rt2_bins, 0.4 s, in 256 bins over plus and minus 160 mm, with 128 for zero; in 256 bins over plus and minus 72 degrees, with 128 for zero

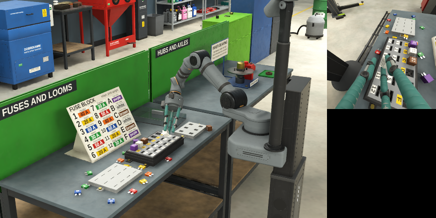R 527 14 935, -20 74 -64, 61 61 51, 32. Base. Camera -466 2002 1875, 43 -83 -35, -89 -46 0

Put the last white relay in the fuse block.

0 165 132 131 123 184 76 255 128 128 128
